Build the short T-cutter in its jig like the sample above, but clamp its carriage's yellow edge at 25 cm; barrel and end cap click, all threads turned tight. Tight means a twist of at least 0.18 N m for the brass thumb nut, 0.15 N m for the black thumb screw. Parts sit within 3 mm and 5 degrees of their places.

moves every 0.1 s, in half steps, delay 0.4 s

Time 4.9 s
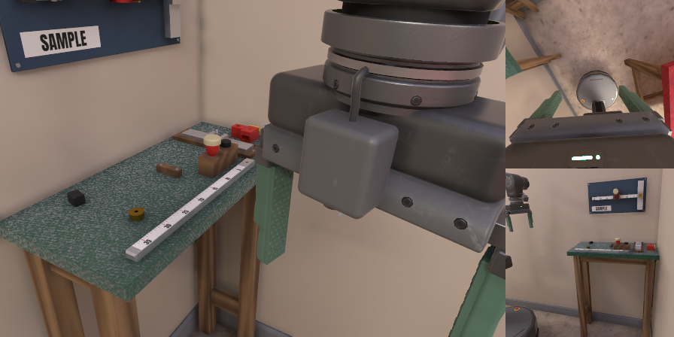C527 R515542289500600500572500431110e463444224

hold
B502499502
B509497508
B518495516
R504502501 B527493524
B534490531
B541488537
R502500500 B548487543
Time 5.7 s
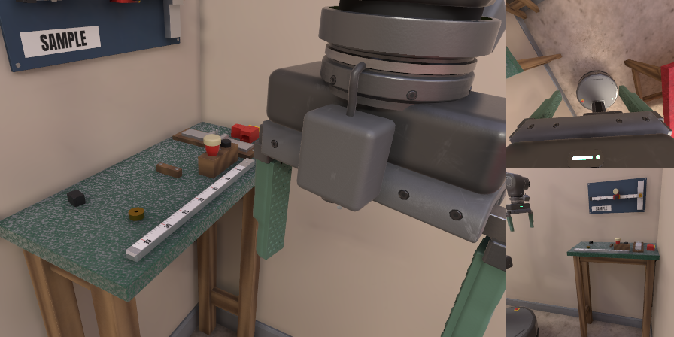C527 R515542291500600500573500432110e464444225

B554486548
B559485552
B562484555
B564484558
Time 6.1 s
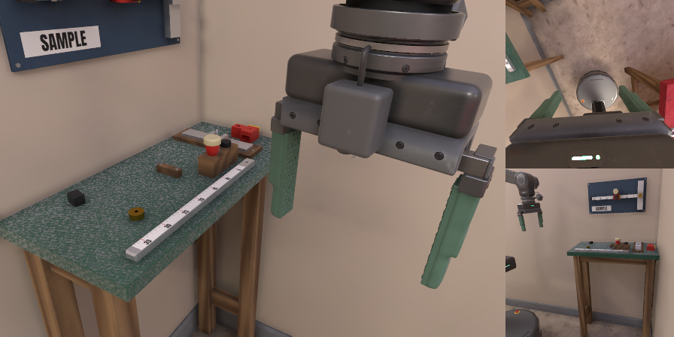C527 R520542307500600500580500440110e474444234

B566484559
B566484559
B564484557
B562484555
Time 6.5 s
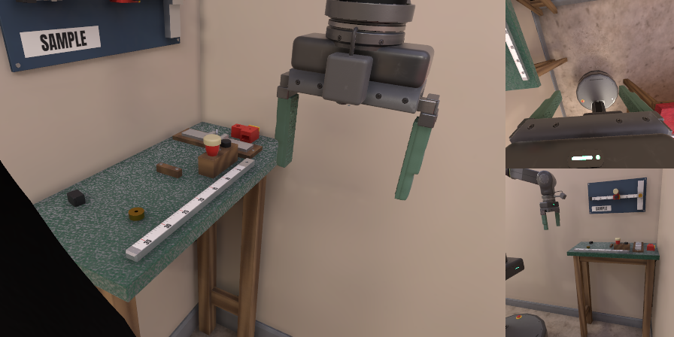C527 R523542334500600500589500454110e490444254

R498498498 B558485552
B554486549
B548487544
B541488537
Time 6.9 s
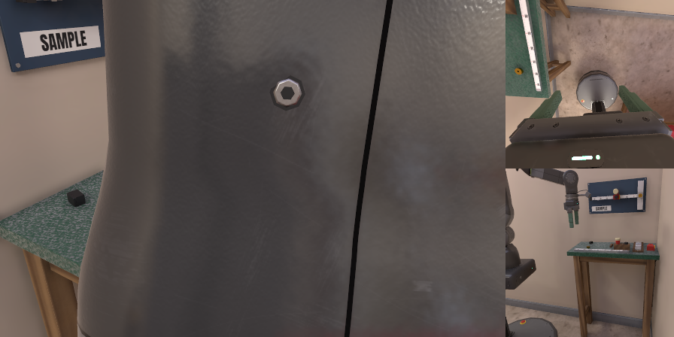C527 R521542363500600500596500470110e503444278

B534490531
B526493524
B518495516
B509497508
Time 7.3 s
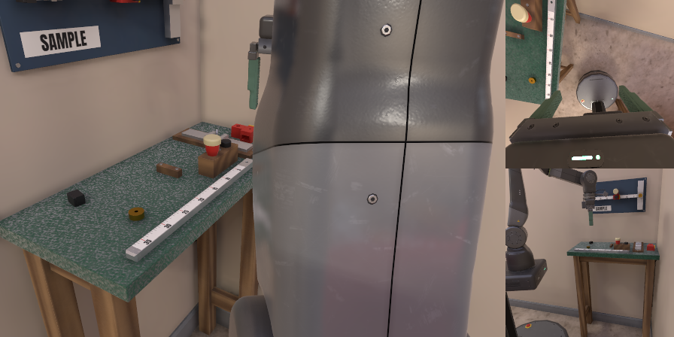C527 R516542386500600500599500485110e510444300

B504497505
B506494512
B513487524
B521479536
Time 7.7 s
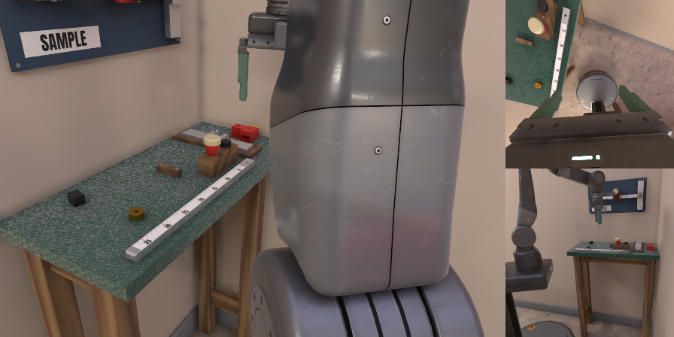C527 R513542396500600500600500491110e513444311

B528472547
B534468556
B538464564
B541462570
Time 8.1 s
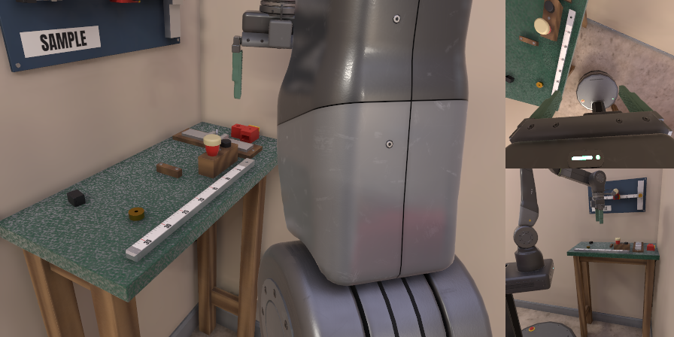C527 R510542398500600500600500496110e515444314

B543460573
B543460574
B543460573
B541462570
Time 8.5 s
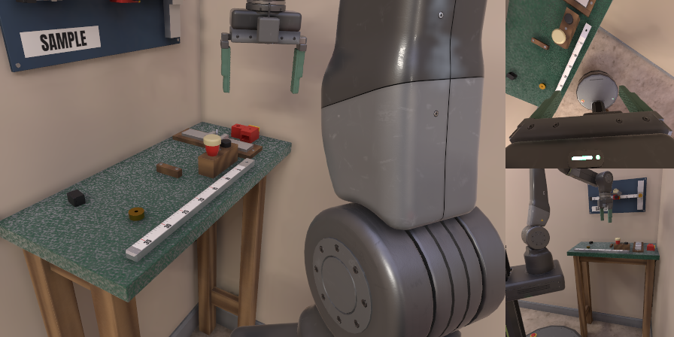C527 R504542411500600500599500515110e523444327

B538464565
B533468557
B528473548
B521479538
